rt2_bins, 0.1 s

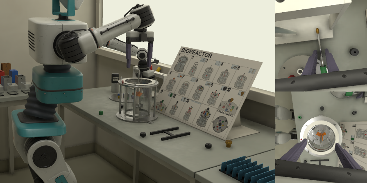R 451 47 264, 0 0 -100, 100 3 0, 98. L 641 332 21, 20 4 -98, 20 -98 0, 27. Base. Camera -319 -1715 607, 39 89 -24, 92 -39 4

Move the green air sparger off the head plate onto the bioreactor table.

0 128 128 128 128 128 128 59 128 128 128 128 128 128 255 128 128 128
